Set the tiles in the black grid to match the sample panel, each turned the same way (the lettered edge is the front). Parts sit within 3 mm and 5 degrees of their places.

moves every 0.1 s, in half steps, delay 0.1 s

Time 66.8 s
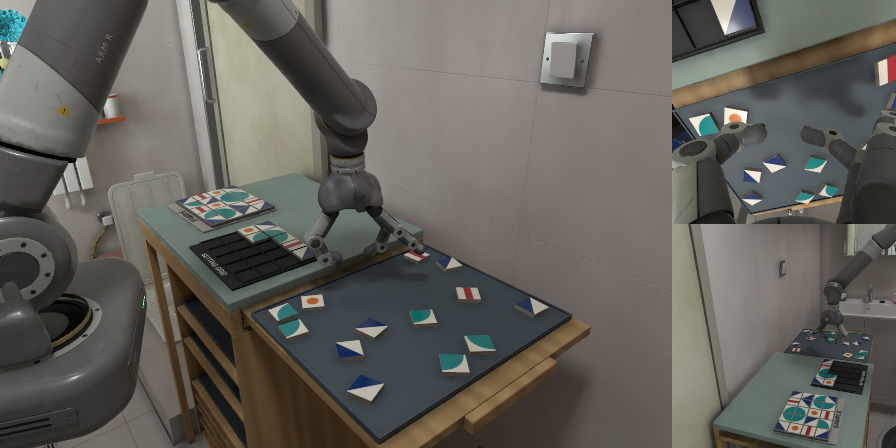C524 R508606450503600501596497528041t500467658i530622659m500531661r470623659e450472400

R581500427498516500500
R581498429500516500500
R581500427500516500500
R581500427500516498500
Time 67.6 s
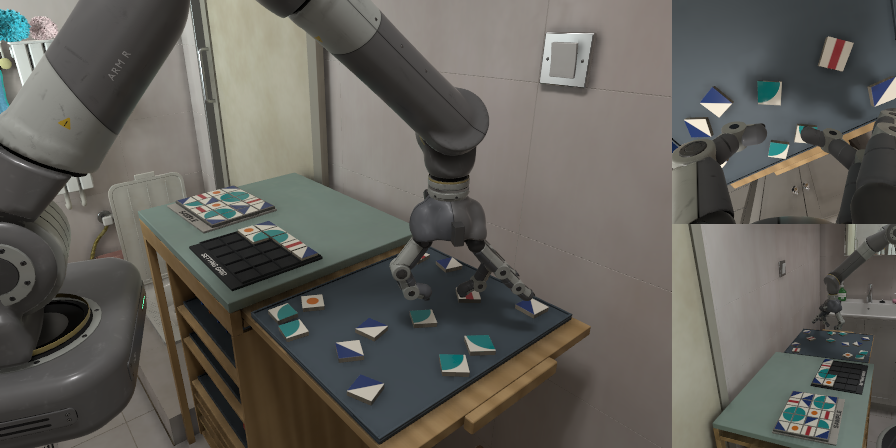C524 R544607417502600500600498505041t500467658i530622659m500531661r470622659e467480391

R555540451499508498500
R532552471
R515548487
R505532497
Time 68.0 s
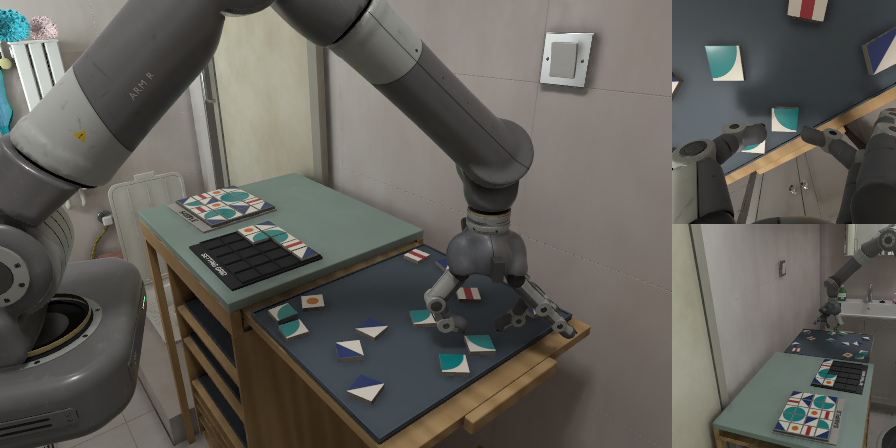C524 R552617410502600500600498501041t500467658i530622659m500531661r470622659e476487390

R500514500
hold
hold
hold
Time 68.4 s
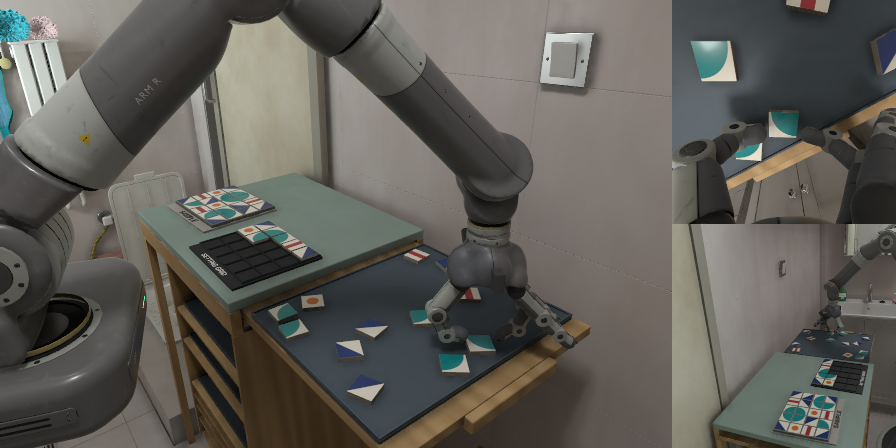C524 R552619410503600500600497501041t500467658i530622659m500531661r470622659e476488390

hold
R500506500
R500510500
R500512500
R500510500
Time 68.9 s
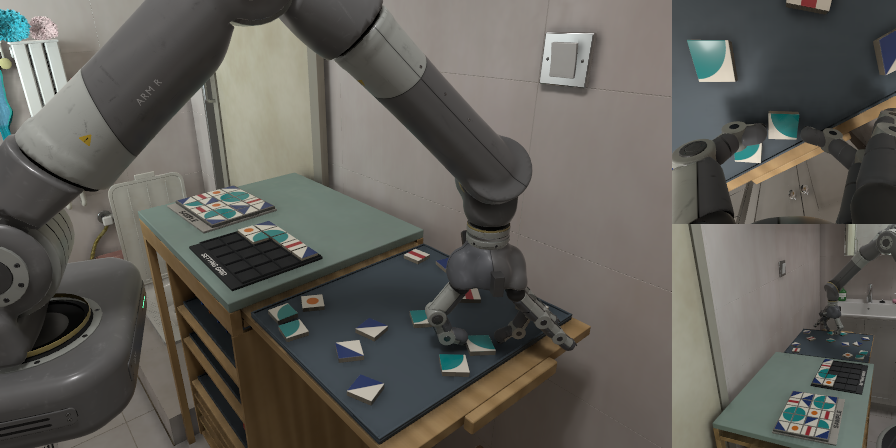C524 R553621410503600499600497501041t500467658i530622659m500531661r470622659e477489390

hold
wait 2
Rt500506500i500502498m500494499r500502498
hold
hold
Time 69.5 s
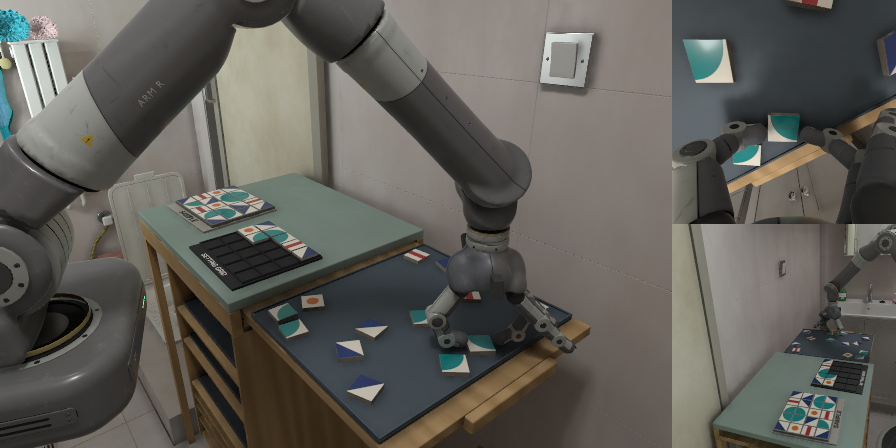C524 R553622410503600500600497501036t500469658i530622660m500529660r470622660e477489390

Rt500503500i500503497m500495500
Rt500499499m500498499
Ri500501499m500497499r500501499
R500500500t500501499i500499500m500496499r500499501
R500496500i500499501m500497499r500498501
